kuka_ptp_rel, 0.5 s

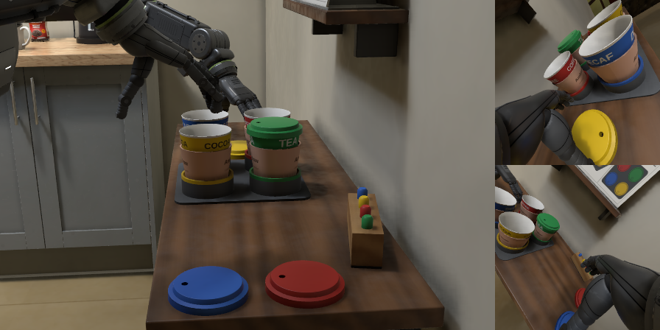R joints 130 88 -118 131 -100 65 -148, 430 -300 202, 0 0 -100, 97 26 0, 81, tips 13 -21 98, 18 99 98, 3 99 100, -10 99 97, -24 97 79. L joints 90 54 -107 98 96 -36 -14, 545 181 50, 0 -1 -100, -61 80 -1, 81, tips 13 21 98, 17 -100 98, 3 -101 99, -11 -101 95, -23 -96 80. Torso joints 662. Base. Camera 472 -1075 370, 7 95 -30, 100 -8 -1

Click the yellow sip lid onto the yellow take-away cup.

R: PTP_REL {A1 -0.02, A2 -0.06, A3 -0.02, A4 -0.06, A5 0.01, A6 -0.03, A7 0.00}
L: PTP_REL {A1 -0.21, A2 -0.30, A3 0.10, A4 -0.25, A5 -0.13, A6 0.06, A7 0.13}
